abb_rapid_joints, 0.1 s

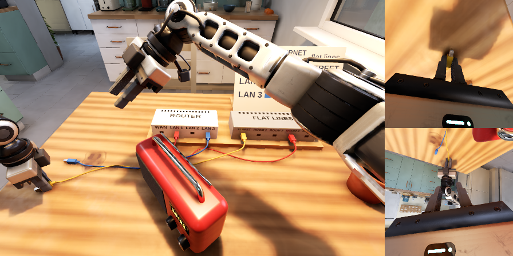R joints 87 -7 -69 52 -67 75 -75, 458 203 1017, -26 70 -66, -79 -55 -27, 34. L joints 75 82 -96 100 84 -70 147, 367 448 769, 0 1 -100, 79 62 0, 12. Torso joints 342. Base. Camera 124 8 1223, 76 7 -65, 9 -100 0
T_ROB_R: MoveAbsJ [87.1,-7.0,-69.3,52.3,-66.5,74.7,-75.0], vmax, fine, tool0;
T_ROB_R: g_MoveTo 33.8;
T_ROB_L: MoveAbsJ [75.4,82.5,-96.3,100.2,83.6,-70.3,147.3], vmax, fine, tool0;
T_ROB_L: g_MoveTo 11.9;
Set_torso [341.5];
Set_base [0.0,0.0,0.0];

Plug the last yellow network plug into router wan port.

T_ROB_R: MoveAbsJ [86.8,-7.2,-69.5,52.4,-66.7,74.3,-74.9], vmax, fine, tool0;
T_ROB_R: g_MoveTo 27.8;
T_ROB_L: MoveAbsJ [77.0,83.8,-94.4,101.8,84.7,-73.2,145.0], vmax, fine, tool0;
T_ROB_L: g_MoveTo 0.0;
Set_base [-0.1,0.0,0.0];
